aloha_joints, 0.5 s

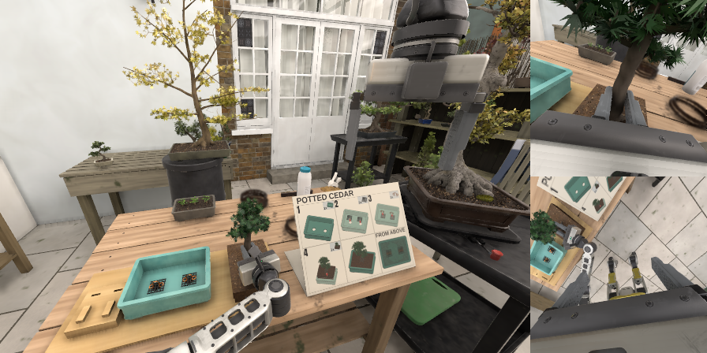R joints 141 5 -122 61 -35 98 -135, 455 -38 485, 0 0 -100, 0 -100 0, 110. L joints 24 11 -35 76 120 76 90, 581 273 102, 70 70 -14, 71 -70 4, 22. Torso joints 421. Base. Camera 126 34 569, 86 34 -39, 37 -93 0
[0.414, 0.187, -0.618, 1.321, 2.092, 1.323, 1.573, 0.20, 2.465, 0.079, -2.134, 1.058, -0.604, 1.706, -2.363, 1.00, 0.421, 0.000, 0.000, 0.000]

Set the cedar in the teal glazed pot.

[0.426, 0.207, -0.617, 1.414, 2.130, 1.364, 1.486, 0.00, 2.470, 0.084, -2.133, 1.068, -0.603, 1.703, -2.360, 1.00, 0.422, 0.000, 0.000, 0.000]
